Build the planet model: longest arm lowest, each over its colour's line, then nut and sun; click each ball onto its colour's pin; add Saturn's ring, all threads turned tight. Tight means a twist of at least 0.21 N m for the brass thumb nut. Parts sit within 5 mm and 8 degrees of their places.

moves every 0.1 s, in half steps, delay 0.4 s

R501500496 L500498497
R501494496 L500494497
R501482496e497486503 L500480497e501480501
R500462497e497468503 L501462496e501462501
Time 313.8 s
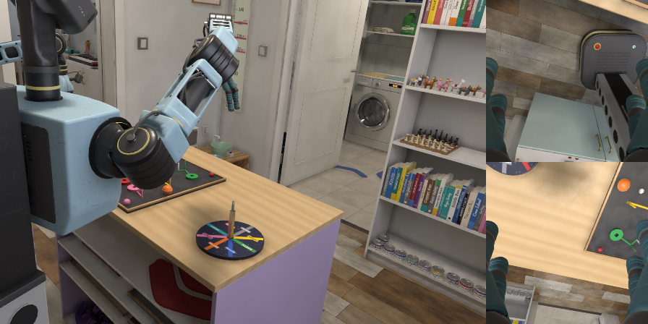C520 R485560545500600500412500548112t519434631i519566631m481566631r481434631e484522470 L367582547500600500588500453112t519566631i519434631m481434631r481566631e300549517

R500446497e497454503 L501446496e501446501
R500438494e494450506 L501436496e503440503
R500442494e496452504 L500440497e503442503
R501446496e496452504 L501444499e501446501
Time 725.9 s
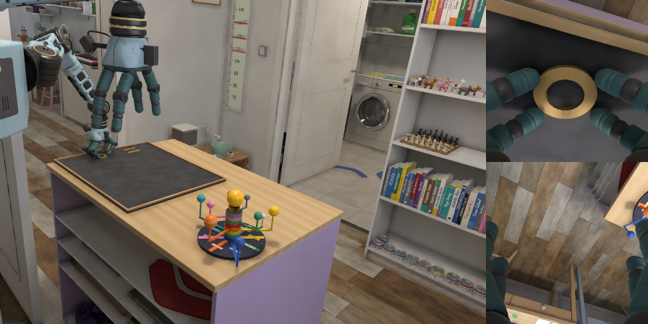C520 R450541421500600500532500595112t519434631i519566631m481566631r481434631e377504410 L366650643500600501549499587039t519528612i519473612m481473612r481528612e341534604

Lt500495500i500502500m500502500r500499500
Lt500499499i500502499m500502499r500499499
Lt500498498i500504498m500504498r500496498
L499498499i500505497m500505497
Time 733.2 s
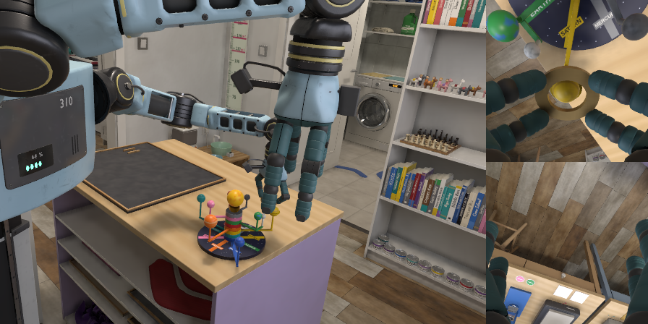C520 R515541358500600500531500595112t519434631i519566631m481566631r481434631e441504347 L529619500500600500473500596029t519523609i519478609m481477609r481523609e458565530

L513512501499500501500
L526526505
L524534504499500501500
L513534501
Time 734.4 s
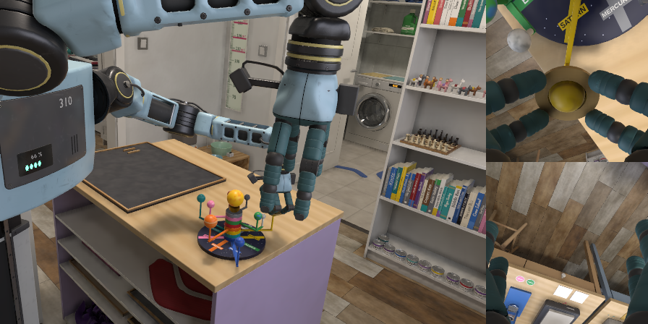C520 R515541358500600500531500595112t519434631i519566631m481566631r481434631e441504347 L533627501499600499473501596029t519523609i519478609m481477609r481523609e461570526

Lt500502500i500498500m500498500r500502500
Lt500503501i500496501m500497501r500503502
Lt500506504i500493504m500494504r500507505
Lt500506505i500493505m500493505r500507506
Lt500505504i500496503r500507505
Lt500502501i500499501m500498502r500502501
L499474499t500510510i500487513m500487513r500512512
L500432497t500513516i500486516m500486516r500512515
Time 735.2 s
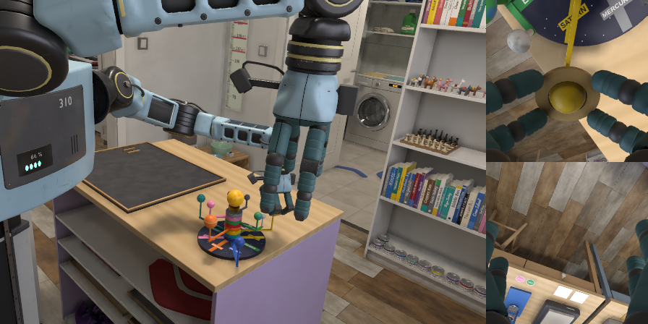C520 R515541358500600500531500595112t519434631i519566631m481566631r481434631e441504347 L533628501499600499473501596037t519527611i519473611m481474611r481527611e461570526

L521410481500504500500r500511513
L559418451500512500500m500495506
L591434424500520500500
L609444408501524499500
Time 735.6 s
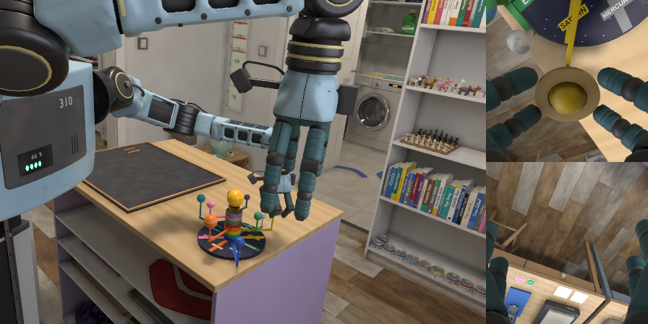C520 R515541358500600500531500595112t519434631i519566631m481566631r481434631e441504347 L534625501499600499473501596053t519535619i519466620m481465620r481535620e461569527

L613446404503524497500
L612446405501524496500
L588452424503520497500
L548468454
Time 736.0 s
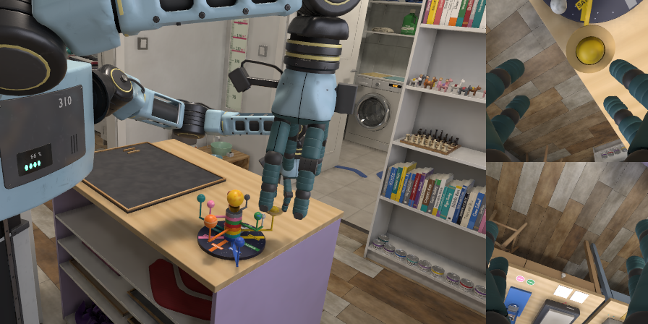C520 R515541358500600500531500595112t519434631i519566631m481566631r481434631e441504347 L545612493499600499481501598070t519543630i519457629m481457629r481543629e476569512

hold
hold
hold
hold
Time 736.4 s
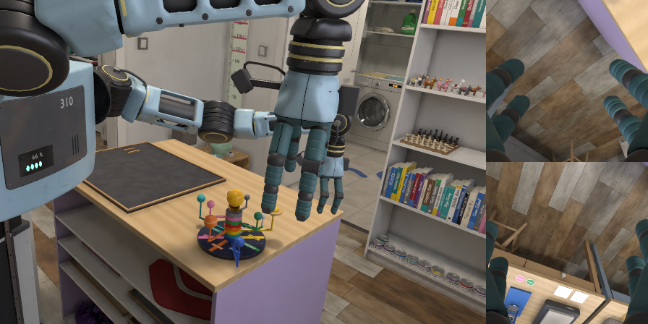C520 R516541358500600500531500595112t519434631i519566631m481566631r481434631e441504347 L564603477498600499494501600070t519543630i519457629m481457629r481543629e490557490

hold
hold
hold
hold
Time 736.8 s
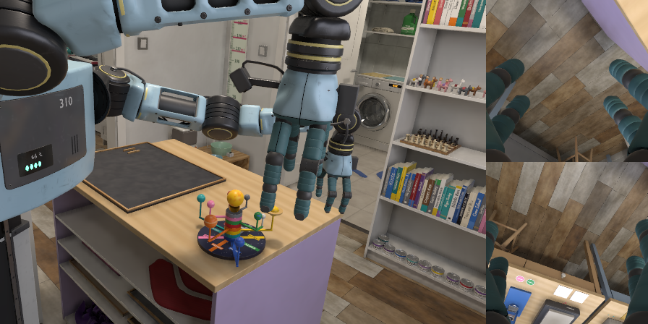C520 R515541358500600500531500595112t519434631i519566631m481566631r481434631e441504347 L565602476499600500495500600070t519543630i519457629m481457629r481543629e490557490

hold
hold
hold
hold
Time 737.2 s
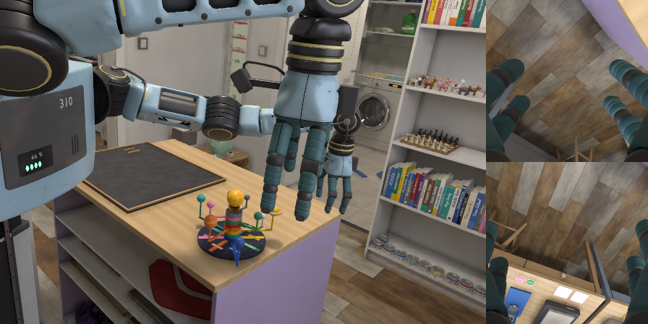C520 R515541358500600500531500595112t519434631i519566631m481566631r481434631e441504347 L565602476500600500495500600070t519543630i519457629m481457629r481543629e490557490

hold
hold
hold
hold
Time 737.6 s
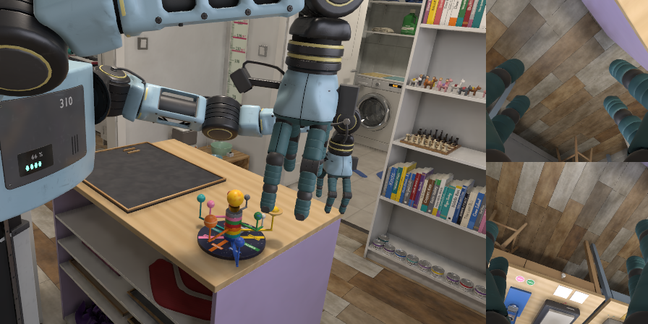C520 R515541358500600500531500595112t519434631i519566631m481566631r481434631e441504347 L565602476500600500495500600070t519543630i519457629m481457629r481543629e490557490

hold
hold
hold
hold
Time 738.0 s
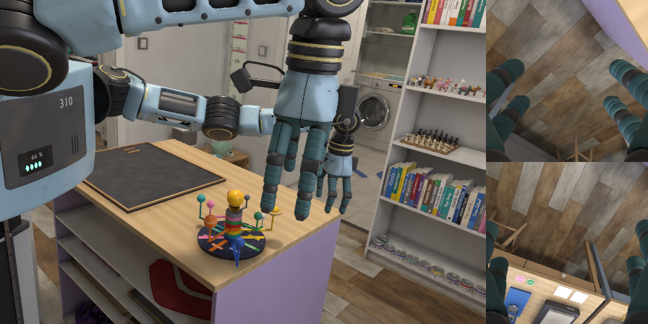C520 R515541358500600500531500595112t519434631i519566631m481566631r481434631e441504347 L565602476500600500495500600070t519543630i519457629m481457629r481543629e490557490

done
